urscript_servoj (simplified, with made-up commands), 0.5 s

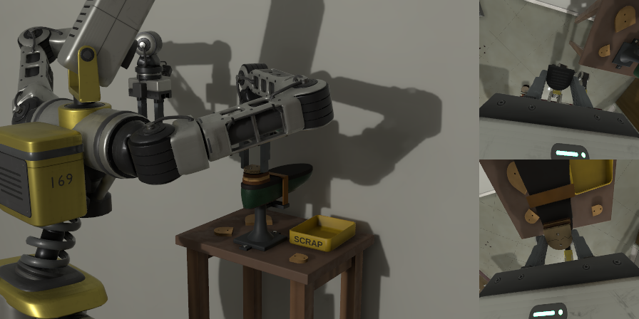R joints 105 29 -92 98 -76 93 -118, 432 -84 200, 0 1 -100, 12 -99 0, 47. L joints 142 52 -121 115 -58 89 -119, 361 222 265, 0 0 -100, 12 -99 0, 46. Torso joints 323. Base. Camera -623 -1129 582, 67 70 -24, 72 -70 -1
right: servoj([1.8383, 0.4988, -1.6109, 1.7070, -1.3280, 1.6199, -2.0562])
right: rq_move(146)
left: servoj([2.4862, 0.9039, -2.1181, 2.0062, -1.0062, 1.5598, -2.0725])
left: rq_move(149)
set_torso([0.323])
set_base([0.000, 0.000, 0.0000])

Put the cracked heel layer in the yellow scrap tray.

right: servoj([1.9040, 0.5038, -1.5981, 1.5974, -1.2769, 1.6895, -2.1675])
right: rq_move(155)
left: servoj([2.4874, 0.9028, -2.1171, 2.0043, -1.0044, 1.5616, -2.0729])
left: rq_move(172)
